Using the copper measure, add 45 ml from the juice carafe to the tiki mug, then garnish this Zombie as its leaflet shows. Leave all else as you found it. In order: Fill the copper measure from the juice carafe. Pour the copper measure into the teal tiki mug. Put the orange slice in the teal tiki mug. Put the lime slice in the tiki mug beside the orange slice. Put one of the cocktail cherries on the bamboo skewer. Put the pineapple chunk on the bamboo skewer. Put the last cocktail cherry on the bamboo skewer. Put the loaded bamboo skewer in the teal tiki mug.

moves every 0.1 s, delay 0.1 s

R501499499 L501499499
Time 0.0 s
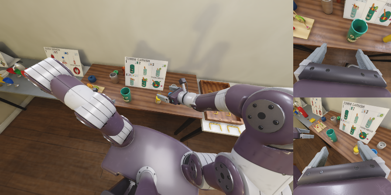C557 R533620342448555565579503561094e562532266 L430661351516576564597499477094e435550305

B500502500
R501500499 B501506499
B501512498
B502519496
B502526495
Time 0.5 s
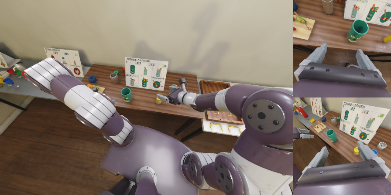C557 R533620342447555565579503561094e561532266 L429660352515576564597499477094e434550305

B503532494
B503537494
B504543493
B505548492
B506553490
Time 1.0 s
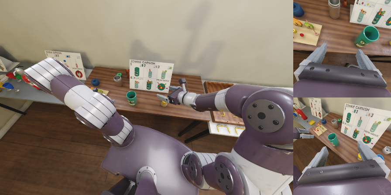C557 R533620342448555565579503561094e563532265 L430660352516576564597499477094e436550304

B506557490
B506561489
B506564488
B506567488
B506568488
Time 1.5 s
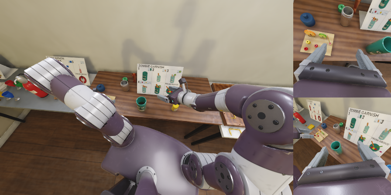C557 R533620342448555565579503561094e564532264 L430660351516576564597499477094e437550303

B507570488
B508572487
B507572487
B507571487
B507571487
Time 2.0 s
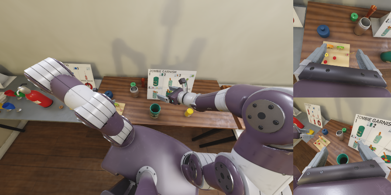C558 R533621342448555565579503561094e565532264 L430661351516576563597499477094e438550303

B507571488
B507569488
B507566488
B506561489
B506559490
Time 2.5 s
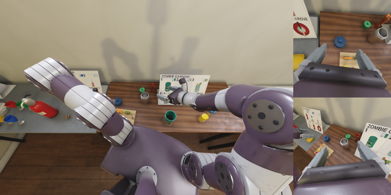C558 R533621342448555565579503561094e565532264 L430661351516576563597499477094e438550303

B505555490
B505549491
B504546492
B504540493
B503535494
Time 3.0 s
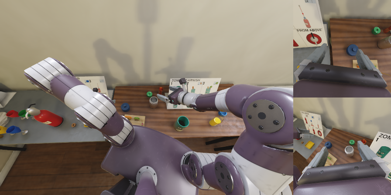C558 R533621342448555565579503561094e564532264 L430661351516576563597499477094e437550304

B503529495
B502522496
B501515497
B501509498
hold
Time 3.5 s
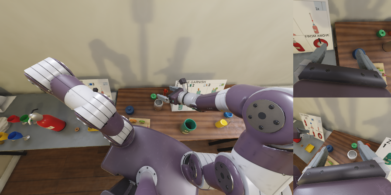C558 R534621342448555565579503561094e563532265 L431661351516576563597499477094e436550304

hold
hold
hold
hold
R513508497498500493500 L504498505501509506497
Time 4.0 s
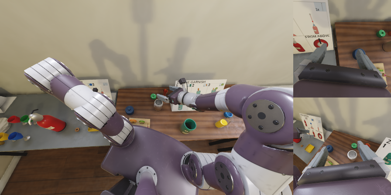C557 R533621342448555565579503561094e561532266 L430660351516576564597499477094e434550305

R529518493496499485494 L509496510501520512492
R544526490493499479500 L513495515502529518500
R553531488492498474500 L515494517502535522496
R557533487491497471500 L516494519502538523500
R558534486489496470500 L515494520502538523495
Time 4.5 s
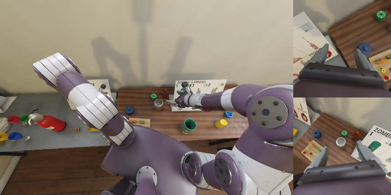C557 R551632338467575557575484564088e564532266 L435659358521580557574525438082e439548309

R558534486488496471500 L515494520503538523500
R558533486488495471497 L515494519503538523495
R558532485487493471497 L514495518502538523500
R558530485486492471500 L513494519502538523495
R559530485485492472500 L514494519503539523500
